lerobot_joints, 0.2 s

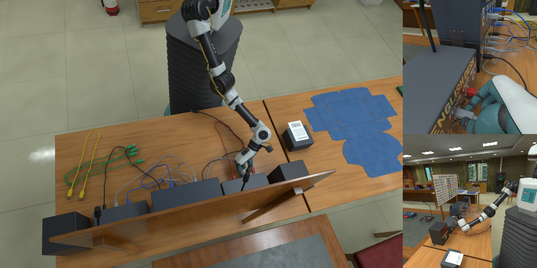R joints 35 12 36 -43 -74 154, 525 -514 56, 45 -42 -78, -69 -73 0, 0, tips 14 37 123, 16 59 125, 7 45 63, -10 43 55, -22 42 51. Torso joints 433. Base. Camera 453 -997 1231, -17 42 -89, 86 51 8
{"j1.pos": 34.7, "j2.pos": 12.2, "j3.pos": 36.1, "j4.pos": -43.3, "j5.pos": -73.5, "j6.pos": 153.6, "grip.pos": 0, "thumb_x.pos": 13.5, "thumb_y.pos": 36.6, "thumb_z.pos": 123.2, "index_x.pos": 15.7, "index_y.pos": 58.6, "index_z.pos": 125.4, "middle_x.pos": 6.9, "middle_y.pos": 45.1, "middle_z.pos": 63.0, "ring_x.pos": -10.1, "ring_y.pos": 42.9, "ring_z.pos": 55.3, "little_x.pos": -22.2, "little_y.pos": 42.1, "little_z.pos": 50.9, "t1.pos": 433.4, "forward.pos": 0.0, "left.pos": 0.0, "turn_left.pos": 0.0}

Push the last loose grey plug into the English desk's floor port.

{"j1.pos": 32.9, "j2.pos": 12.2, "j3.pos": 39.3, "j4.pos": -42.9, "j5.pos": -74.2, "j6.pos": 152.9, "grip.pos": 0, "thumb_x.pos": 20.0, "thumb_y.pos": 69.9, "thumb_z.pos": 105.4, "index_x.pos": 23.7, "index_y.pos": 22.7, "index_z.pos": 104.9, "middle_x.pos": 6.8, "middle_y.pos": 45.0, "middle_z.pos": 62.4, "ring_x.pos": -10.6, "ring_y.pos": 42.5, "ring_z.pos": 55.6, "little_x.pos": -21.8, "little_y.pos": 42.0, "little_z.pos": 50.5, "t1.pos": 433.5, "forward.pos": 0.1, "left.pos": 0.0, "turn_left.pos": 0.0}
